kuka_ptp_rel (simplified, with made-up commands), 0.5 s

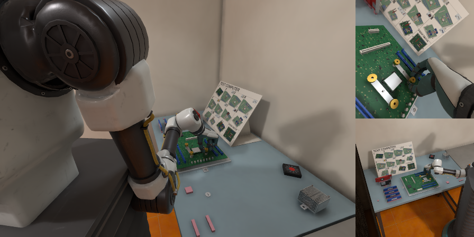R joints 8 2 93 -27 -75 49, 468 -320 57, 2 -3 -100, 67 -74 3, 20, tips 14 29 124, 24 64 125, 6 64 125, -10 41 61, -22 40 55. Torso joints 424. Base. Camera -192 -312 510, 90 16 -41, 15 -99 -6

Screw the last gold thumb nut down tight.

PTP_REL {A1 -3.39, A2 18.80, A3 5.91, A4 50.32, A5 7.32, A6 -50.97}
GRIP(20.0)
SET_thumb({thumb_x 0.9, thumb_y 0.4, thumb_z 0.0})
SET_ring({ring_x 0.0, ring_y -0.2, ring_z 3.4})
SET_little({little_x 0.0, little_y 0.5, little_z 2.1})
